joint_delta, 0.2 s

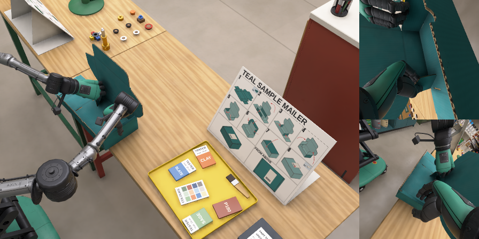R joints 106 36 -93 63 121 -81 -70, 602 -174 906, -1 -14 -99, -8 99 -14, 33, tips 15 23 124, 21 71 125, 4 71 125, -12 71 121, -27 73 109. L joints 97 29 -94 94 37 -61 13, 651 50 873, 51 44 -74, -61 79 5, 0, tips 9 -36 124, 19 -49 125, 5 -48 123, -12 -46 120, -26 -48 109. Torso joints 181. Base. Camera 274 -984 2048, 38 48 -79, 79 -61 0

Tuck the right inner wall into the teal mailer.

R509485504486496486503501t500499500i500499500m499500500l500500500 L496496498493506505498501t508468486i500516492m500504498r501503499l499499501 B500500500
